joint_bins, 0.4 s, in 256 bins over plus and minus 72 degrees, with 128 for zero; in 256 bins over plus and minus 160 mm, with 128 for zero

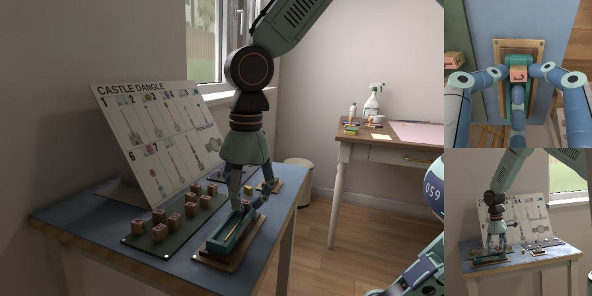R joints -13 42 92 -3 39 -117, 515 119 48, -1 0 -100, -67 75 0, 28, tips 0 -22 147, 21 12 147, -16 10 145. Torso joints 283. Camera 513 582 296, 10 -95 -28, -99 -10 1

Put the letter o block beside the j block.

128 127 128 128 129 128 56 128 127 128 127 128 128 125 129 129 128
